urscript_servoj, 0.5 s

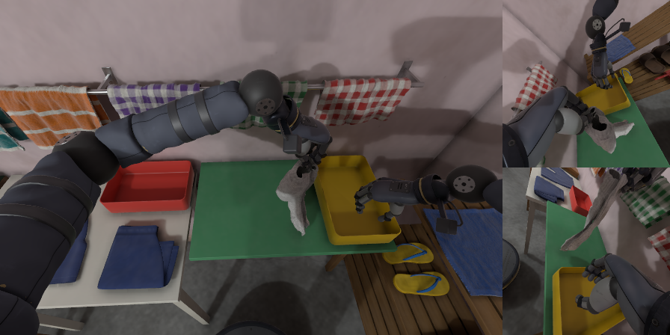R joints 52 82 -77 111 102 -39 -43, 427 -324 982, 0 0 -100, 53 84 0, 37, tips 15 21 124, 21 74 125, 4 73 125, -13 74 122, -28 76 109. L joints 74 12 -72 96 73 -66 5, 473 -130 1134, 1 -5 -100, -25 97 -5, 0, tips 19 -48 122, 18 -61 127, 4 -50 124, -13 -48 121, -27 -50 109. Torso joints 826. Base. Head 0 50. Camera 127 0 1533, 64 0 -77, 0 -100 0
servoj([0.9147, 1.4308, -1.3358, 1.9325, 1.7779, -0.6785, -0.7462]) # right
rq_move(156) # right
set_thumb([0.015, 0.021, 0.124]) # right
set_index([0.021, 0.074, 0.125]) # right
set_middle([0.004, 0.073, 0.125]) # right
set_ring([-0.013, 0.074, 0.122]) # right
set_little([-0.028, 0.076, 0.109]) # right
servoj([1.3002, 0.2128, -1.2582, 1.6820, 1.2713, -1.1490, 0.0812]) # left
rq_move(255) # left
set_thumb([0.019, -0.048, 0.122]) # left
set_index([0.018, -0.061, 0.127]) # left
set_middle([0.004, -0.050, 0.124]) # left
set_ring([-0.013, -0.048, 0.121]) # left
set_little([-0.027, -0.050, 0.109]) # left
set_torso([0.826])
set_base([0.000, 0.000, 0.0000])
set_head([-0.0003, 0.8743])

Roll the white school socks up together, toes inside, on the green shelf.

servoj([0.9149, 1.4309, -1.3358, 1.9336, 1.7764, -0.6784, -0.7444]) # right
servoj([1.2435, 0.2628, -1.2668, 1.6698, 1.2631, -1.1014, 0.0121]) # left
set_thumb([0.020, -0.074, 0.106]) # left
set_index([0.020, -0.035, 0.116]) # left
set_middle([0.005, -0.045, 0.121]) # left
set_ring([-0.013, -0.049, 0.121]) # left
set_base([0.000, 0.000, 0.0001])
set_head([0.0018, 0.8741])
